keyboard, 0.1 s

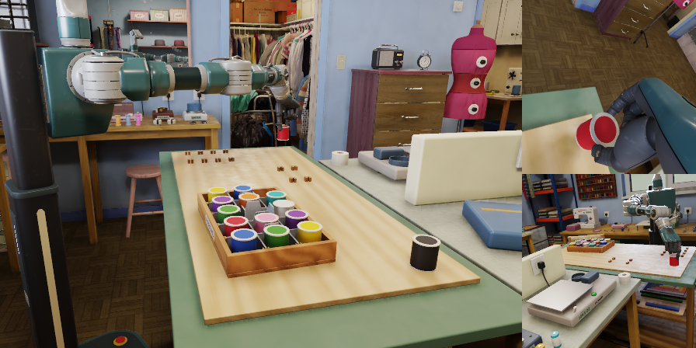R 93 265 1528, -1 100 0, 50 1 87, 24, tips 15 19 124, 15 74 125, 7 43 67, -10 40 60, -21 40 54. Base. Camera 369, 0 29 96, 100 -1 0

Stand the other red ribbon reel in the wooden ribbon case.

> a2 r12 s20 x15 middle 0 0 -2 ring 0 1 -2 little 0 1 -1
